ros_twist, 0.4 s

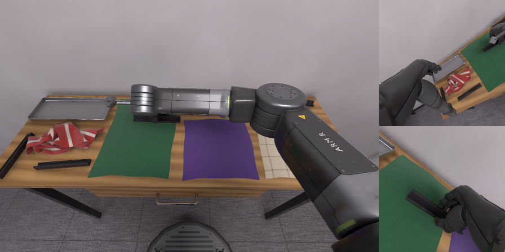R 505 126 895, 4 0 -100, 100 -2 4, 19, tips 15 27 124, 21 60 126, 4 60 125, -12 60 122, -28 56 109. L 303 428 1180, 0 0 -100, -100 0 0, 96, tips 15 12 123, 21 -106 124, 4 -106 125, -13 -107 122, -28 -104 102. Base. Head 0 50. Camera 87 4 1378, 61 0 -79, 0 -100 0

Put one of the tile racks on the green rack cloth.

right_twist: {linear: {x: -0.028, y: 0.107, z: -0.028}, angular: {x: 0.00, y: 0.00, z: 0.01}}
right_gripper: {position: 0.004}
right_thumb: {thumb_x: 0.000, thumb_y: 0.000, thumb_z: 0.000}
right_index: {index_x: 0.000, index_y: 0.000, index_z: 0.000}
right_middle: {middle_x: 0.000, middle_y: 0.000, middle_z: 0.000}
right_ring: {ring_x: 0.000, ring_y: 0.000, ring_z: 0.000}
right_little: {little_x: 0.000, little_y: 0.000, little_z: 0.000}
left_twist: {linear: {x: 0.000, y: 0.000, z: 0.000}, angular: {x: 0.00, y: 0.00, z: 0.00}}
left_gripper: {position: 0.096}
left_thumb: {thumb_x: 0.000, thumb_y: 0.000, thumb_z: 0.000}
left_index: {index_x: 0.000, index_y: 0.000, index_z: 0.000}
left_middle: {middle_x: 0.000, middle_y: 0.000, middle_z: 0.000}
left_ring: {ring_x: 0.000, ring_y: 0.000, ring_z: 0.000}
left_little: {little_x: 0.000, little_y: 0.000, little_z: 0.000}
cmd_vel: {linear: {x: 0.000, y: 0.000}, angular: {z: 0.000}}
head: {pan: 0.00, tilt: 0.00}
